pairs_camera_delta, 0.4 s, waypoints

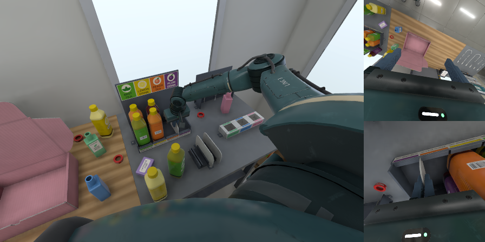R -33 15 761, -11 52 85, -90 31 -31, 5. L -480 -29 -24, 0 70 72, -81 42 -41, 110. Base. Head -36 46. Camera 626, 0 -70 -72

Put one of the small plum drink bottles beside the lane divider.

R: position x=+0 y=+0 z=+1 rotation rx=+0.0 ry=+0.3 rz=-0.1 grip=+47 | L: position x=-1 y=+0 z=+0 | head pan=+0.2 tilt=+0.0
